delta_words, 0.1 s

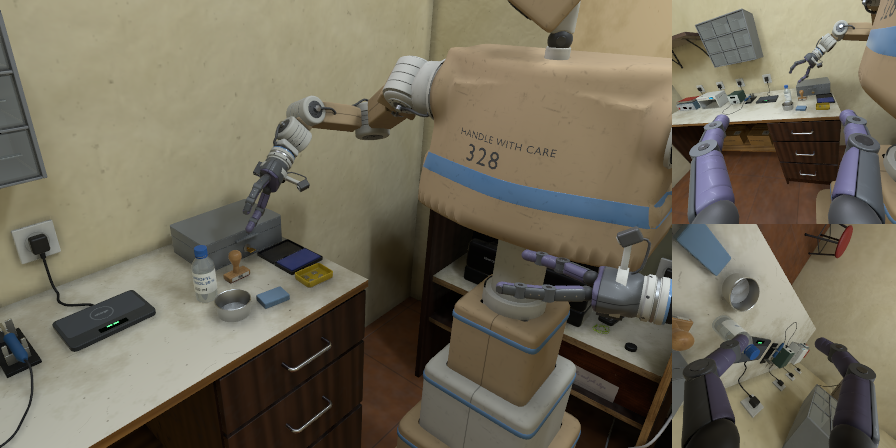R -189 451 950, -37 56 -74, 11 -76 -64, 79, tips 0 -50 146, 0 45 147. L 262 366 591, -84 7 53, 54 15 83, 126, tips 0 75 146, 0 -74 147. Camera 1431, 0 44 90, 100 0 0

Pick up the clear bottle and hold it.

R left 22 down 21 away 9 tipaway 15 ccw 2 tipleft 12 open 3t500501500i500504500 L down 1
